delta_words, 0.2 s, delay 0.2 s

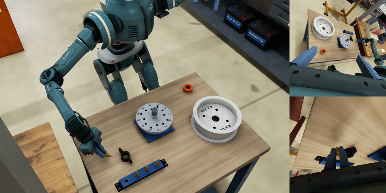R -183 1083 631, 45 89 -11, 23 0 97, 10. L 298 709 1233, -16 59 -79, -89 -43 -14, 110. Base. Camera 1137, 0 75 67, 100 0 0

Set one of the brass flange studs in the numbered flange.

R right 8 up 24 away 10 ccw 24 tipleft 10 close 10 L right 0 B500500500
